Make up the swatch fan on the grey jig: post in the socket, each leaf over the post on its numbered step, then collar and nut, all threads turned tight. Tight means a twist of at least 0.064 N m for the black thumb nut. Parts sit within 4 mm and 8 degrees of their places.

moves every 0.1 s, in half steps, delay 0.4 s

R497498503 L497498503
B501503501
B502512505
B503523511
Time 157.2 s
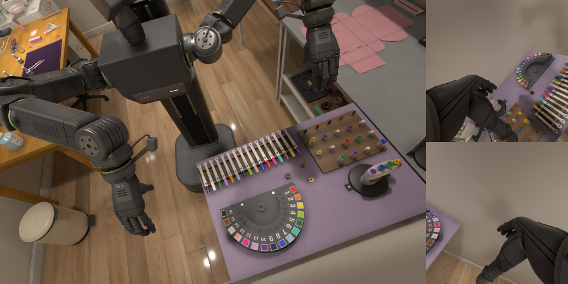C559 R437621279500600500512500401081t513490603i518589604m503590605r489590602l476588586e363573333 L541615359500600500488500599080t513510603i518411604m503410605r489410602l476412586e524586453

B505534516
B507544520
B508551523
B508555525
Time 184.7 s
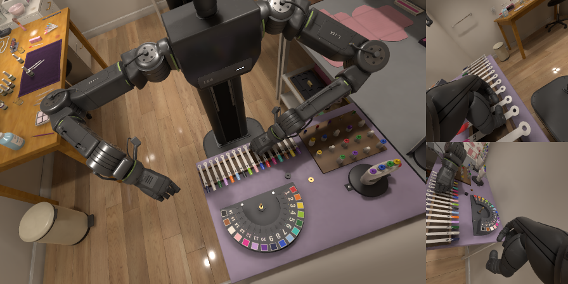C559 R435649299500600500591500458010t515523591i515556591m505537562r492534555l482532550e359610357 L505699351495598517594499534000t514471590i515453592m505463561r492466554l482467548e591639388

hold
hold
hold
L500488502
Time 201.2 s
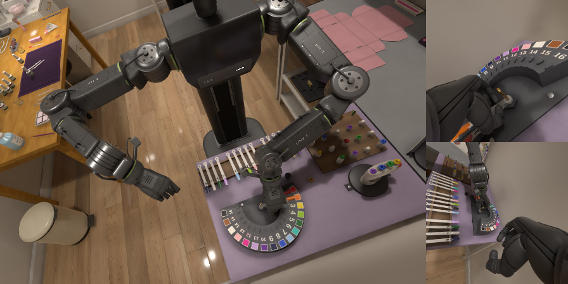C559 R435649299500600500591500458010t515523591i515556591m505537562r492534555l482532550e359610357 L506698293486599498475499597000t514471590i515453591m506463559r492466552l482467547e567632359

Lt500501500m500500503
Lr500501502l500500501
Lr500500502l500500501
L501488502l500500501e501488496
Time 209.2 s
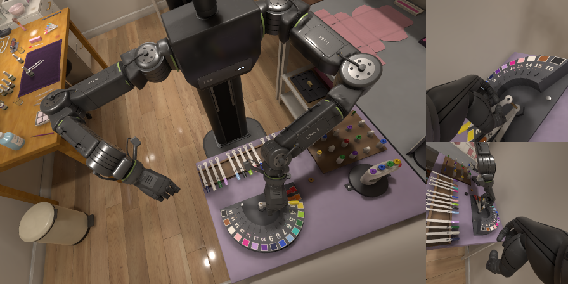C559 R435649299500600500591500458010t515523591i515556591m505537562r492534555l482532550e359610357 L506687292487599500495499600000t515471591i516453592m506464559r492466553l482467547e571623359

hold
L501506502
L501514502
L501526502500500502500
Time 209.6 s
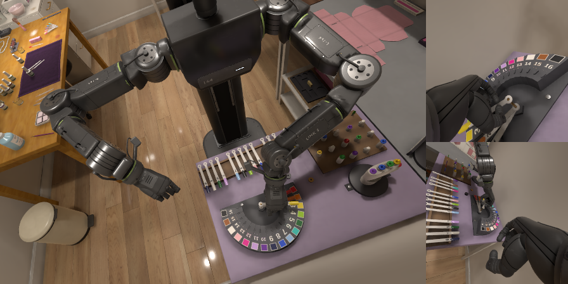C559 R435649299500600500591500458010t515523591i515556591m505537562r492534555l482532550e359610357 L506688292487599501496499600000t515471591i516453592m506464559r492466553l482467547e571624359

L501532502
L501532502
L501526504
L501518502
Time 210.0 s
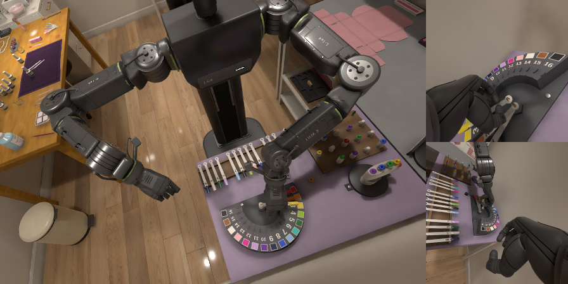C559 R435649299500600500591500458010t515523591i515556591m505537562r492534555l482532550e359610357 L507690292487599501496499600000t515471591i516453592m506464559r492466553l482467547e570624359

L501510502500500502500
L501508502
L501506502
hold
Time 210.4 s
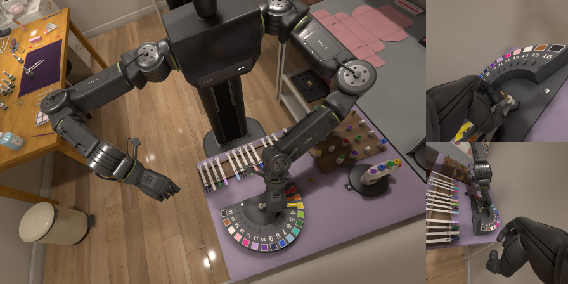C559 R435649299500600500591500458010t515523591i515556591m505537562r492534555l482532550e359610357 L507696292487599500496499600000t515471591i516453592m506464559r492466553l482467547e570629359

hold
hold
Lt501498499i500502499
Lt500499500i500501500
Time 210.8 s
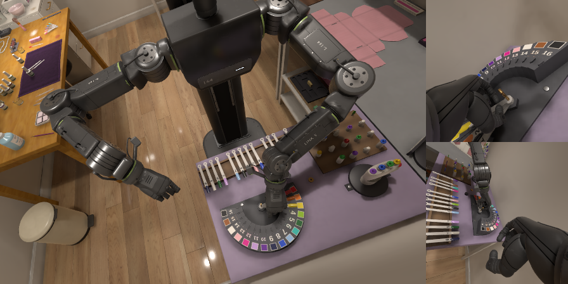C559 R435649299500600500591500458010t515523591i515556591m505537562r492534555l482532550e359610357 L507697292486599501496499600000t515471591i516453592m506464559r492466553l482467547e569630359

Lt500501500i500499500
Lt500502500i500498500
Lt500503500i500497500
Lt500504500i499494500m500500502r500500501l500500501
Lt500502500m500500503r500500502
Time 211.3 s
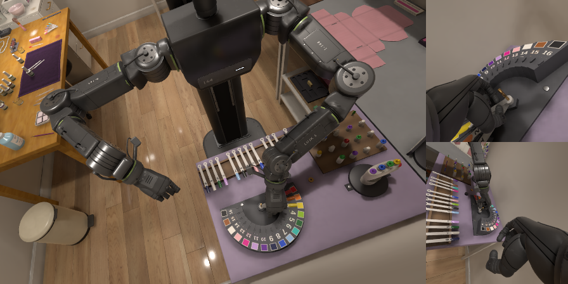C559 R435649299500600500591500458010t515523591i515556591m505537562r492534555l482532550e359610357 L507697292486599501496499600000t515471591i516453592m506464559r492466553l482467547e569630359

Ll500500501
L501496502t500499500r500500502l500500501
L501488502m500500501l500500501
L501472502l500500501
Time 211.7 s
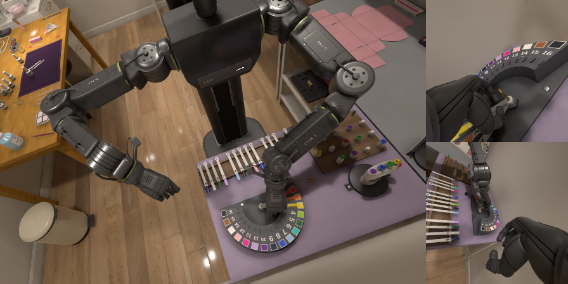C559 R435649299500600500591500458010t515523591i515556591m505537562r492534555l482532550e359610357 L507697292486599501496499600006t515474591i516449592m506464560r492466553l482467548e569630359

L499446504e507468496
L498426510500504502500l500501501e515452498
L488434538500524502500
L475458572500548502500
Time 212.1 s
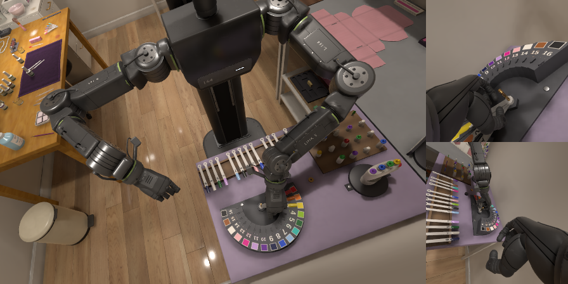C559 R435649299500600500591500458010t515523591i515556591m505537562r492534555l482532550e359610357 L507696292486599500496499600006t515474591i515447592m506464562r492466555l482467549e570629359

L466484599501566502500
L461498612501576502500
L460504614501578502500e525474517
L460508616501580502500
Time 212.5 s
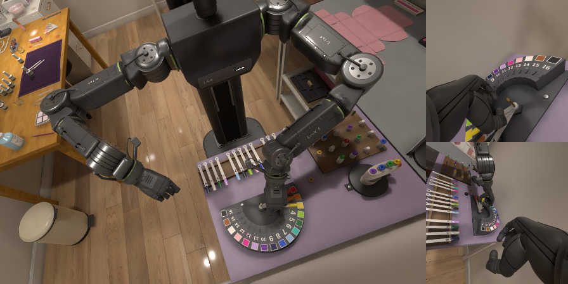C559 R435649299500600500591500458010t515523591i515556591m505537562r492534555l482532550e359610357 L506686294485599501500499600006t515474591i515447592m506464562r492466555l482467550e573623360

L460508616501580502500
L457510617501578502500
L458510615501578502500
L459514611501576502500
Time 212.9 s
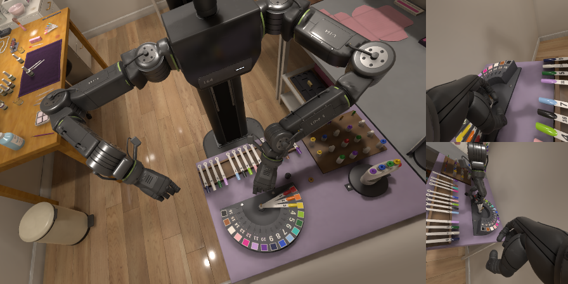C559 R435649299500600500591500458010t515523591i515556591m505537562r492534555l482532550e359610357 L498685314487599508546499589006t515474591i515447592m506464562r492466555l482468550e580618365

L466528592502562500500
L476546568502546500500
L488550540502526500500e474514481
L495542519e483514487
